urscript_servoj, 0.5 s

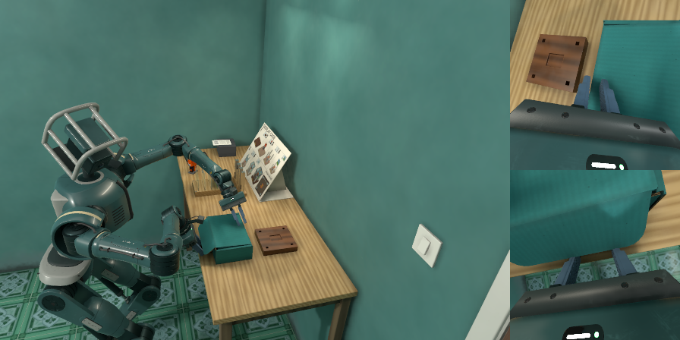R joints 92 28 -101 124 -125 80 92, 428 -41 25, 51 9 -85, 17 -99 0, 55. L joints 103 30 -109 84 -74 39 -37, 601 38 91, 38 -53 -76, -93 -17 -34, 18. Torso joints 270. Base. Camera 477 -1217 1029, 12 87 -48, 99 -11 5
servoj([1.6130, 0.4820, -1.7626, 2.1555, -2.1880, 1.3948, 1.6011]) # right
rq_move(127) # right
servoj([1.7953, 0.5196, -1.8990, 1.4651, -1.2854, 0.6771, -0.6499]) # left
rq_move(213) # left
set_torso([0.270])
set_base([0.000, 0.000, 0.0000])

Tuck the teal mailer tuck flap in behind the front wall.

servoj([1.6387, 0.4841, -1.7523, 2.1619, -2.2719, 1.4036, 1.6177]) # right
servoj([1.7834, 0.5062, -1.9015, 1.4395, -1.2302, 0.7088, -0.6873]) # left
rq_move(209) # left
set_torso([0.271])
set_base([0.000, 0.000, 0.0001])
